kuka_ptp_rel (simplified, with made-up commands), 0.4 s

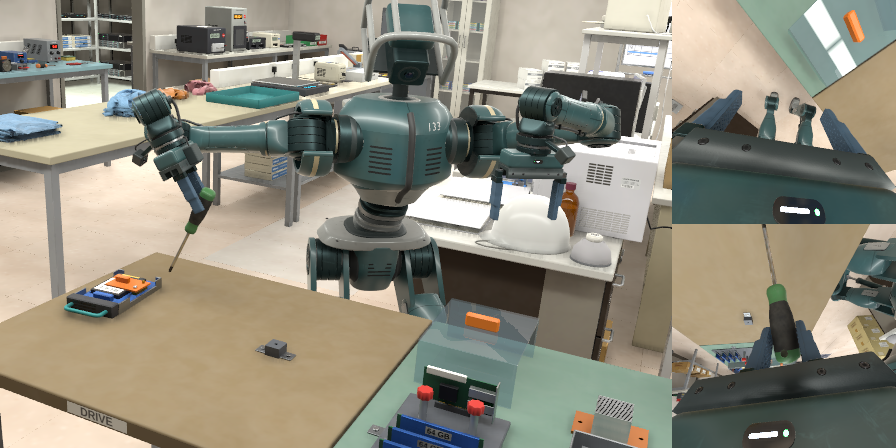R joints 112 106 -88 102 -63 102 -64, 300 -477 220, 18 45 -87, -93 36 -1, 33. L joints 109 29 -89 85 -74 102 -122, 486 126 259, 0 0 -100, 0 -100 0, 110. Torso joints 332. Base. Camera 1694 -521 640, -93 21 -31, 20 98 6

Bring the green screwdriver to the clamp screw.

R: PTP_REL {A1 2.75, A2 6.78, A3 0.39, A4 -13.10, A5 4.82, A6 -0.98, A7 -2.71}
R: GRIP(0.4)
L: PTP_REL {A1 -0.04, A2 0.05, A3 -0.02, A4 0.07, A5 -0.03, A6 -0.06, A7 0.01}
